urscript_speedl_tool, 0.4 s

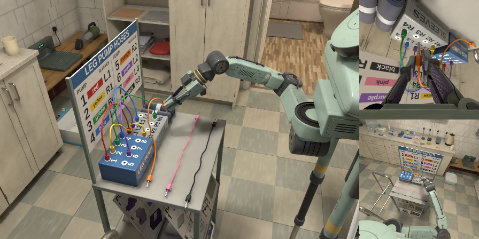R -47 696 1024, -76 63 -17, 34 15 -93, 14. Camera 858, 0 60 80, 100 1 0

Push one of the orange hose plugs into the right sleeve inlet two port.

speedl(in_tool([-0.023, 0.043, 0.116, 0.16, -0.50, 0.41]), a=5)
rq_move(240)
